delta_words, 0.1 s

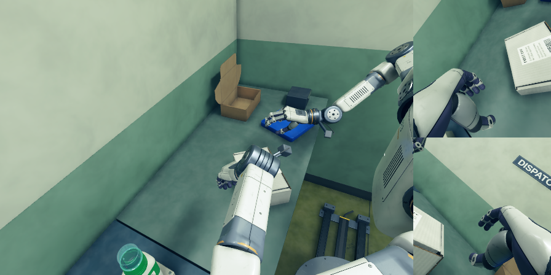R 222 619 771, -74 66 15, -67 -74 -3, 56, tips 15 11 124, 24 83 126, 6 82 125, -10 40 66, -21 39 60. L 46 587 441, 4 100 -5, 52 -6 -85, 56, tips 15 -11 124, 21 -82 125, 4 -82 125, -13 -83 122, -28 -85 110. Base. Camera 1564, -6 64 76, 100 9 0

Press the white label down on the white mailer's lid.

R left 1 up 2 away 4 tipaway 0 open 1t500501500i500500500m500500500r500500500l501500499 L up 2 near 3 tipaway 0 open 1t500500500i500500500m500500500r500500500 B500500500
